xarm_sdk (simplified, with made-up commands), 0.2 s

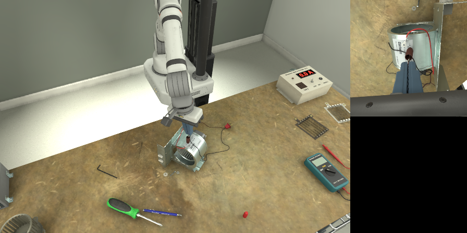R 208 574 184, -16 5 -99, 54 -83 -14, 1. Camera 476 1056 863, -27 -62 -74, -91 41 -1
arm.set_servo_cartesian([208.0, 574.2, 183.8, -172.2, 6.0, 33.8])
arm.set_gripper_position(5)

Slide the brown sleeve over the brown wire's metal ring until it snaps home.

arm.set_servo_cartesian([211.2, 577.3, 183.4, -171.9, 12.1, 33.9])
arm.set_gripper_position(0)
